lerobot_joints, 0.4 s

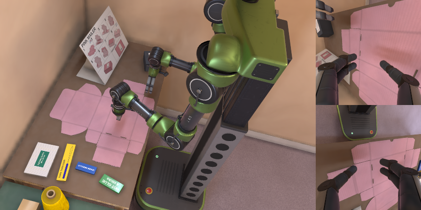R joints 5 -24 117 -16 -91 -95, 302 -214 111, 0 41 -91, 0 91 41, 52, tips 0 -35 145, 12 34 147, -12 34 147. L joints -27 -1 97 -4 -98 -63, 412 -21 119, 0 -58 -82, 0 82 -58, 53, tips 0 35 145, 12 -35 146, -12 -35 146. Torso joints 762. Base. Camera 213 877 1372, 1 -62 -79, -97 -20 14
{"right_j1.pos": 5.0, "right_j2.pos": -24.5, "right_j3.pos": 116.9, "right_j4.pos": -15.8, "right_j5.pos": -91.2, "right_j6.pos": -95.4, "right_grip.pos": 42, "right_thumb_x.pos": 0.0, "right_thumb_y.pos": -35.2, "right_thumb_z.pos": 145.3, "right_index_x.pos": 11.5, "right_index_y.pos": 34.3, "right_index_z.pos": 146.8, "right_middle_x.pos": -11.5, "right_middle_y.pos": 34.3, "right_middle_z.pos": 146.8, "left_j1.pos": -27.2, "left_j2.pos": -1.5, "left_j3.pos": 96.9, "left_j4.pos": -4.2, "left_j5.pos": -97.7, "left_j6.pos": -63.2, "left_grip.pos": 42, "left_thumb_x.pos": 0.0, "left_thumb_y.pos": 35.5, "left_thumb_z.pos": 145.4, "left_index_x.pos": 11.5, "left_index_y.pos": -34.5, "left_index_z.pos": 146.5, "left_middle_x.pos": -11.5, "left_middle_y.pos": -34.6, "left_middle_z.pos": 146.5, "t1.pos": 762.1, "forward.pos": 0.0, "left.pos": 0.0, "turn_left.pos": 0.0}

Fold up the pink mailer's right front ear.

{"right_j1.pos": 5.2, "right_j2.pos": -24.2, "right_j3.pos": 114.1, "right_j4.pos": -15.8, "right_j5.pos": -88.6, "right_j6.pos": -94.9, "right_grip.pos": 42, "right_thumb_x.pos": 0.0, "right_thumb_y.pos": -35.3, "right_thumb_z.pos": 145.1, "right_index_x.pos": 11.5, "right_index_y.pos": 34.5, "right_index_z.pos": 147.3, "right_middle_x.pos": -11.5, "right_middle_y.pos": 34.5, "right_middle_z.pos": 147.3, "left_j1.pos": -27.3, "left_j2.pos": -1.4, "left_j3.pos": 93.8, "left_j4.pos": -4.2, "left_j5.pos": -94.7, "left_j6.pos": -62.8, "left_grip.pos": 42, "left_thumb_x.pos": 0.0, "left_thumb_y.pos": 35.7, "left_thumb_z.pos": 145.4, "left_index_x.pos": 11.5, "left_index_y.pos": -34.8, "left_index_z.pos": 146.8, "left_middle_x.pos": -11.5, "left_middle_y.pos": -34.8, "left_middle_z.pos": 146.8, "t1.pos": 762.2, "forward.pos": 0.2, "left.pos": 0.0, "turn_left.pos": 0.0}
